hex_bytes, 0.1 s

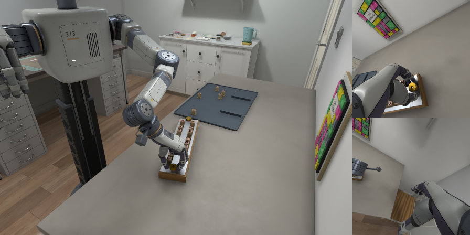R -348 173 446, 0 100 0, 73 0 -69, 96, tips 15 -12 123, 21 106 124, 4 106 125, -13 107 122, -28 104 102. L -9 519 565, -1 100 0, -100 -1 -3, 24, tips 15 -28 125, 24 -66 126, 7 -67 125, -10 -40 64, -21 -39 58. Base. Camera 1434, 0 50 86, 100 -1 0

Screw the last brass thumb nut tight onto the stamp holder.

8008008008008008000008008008008008008008008008008008008008008008008008008007FD8038C4F238017DE8007FA81E8008017F4802800800800800800800800800800
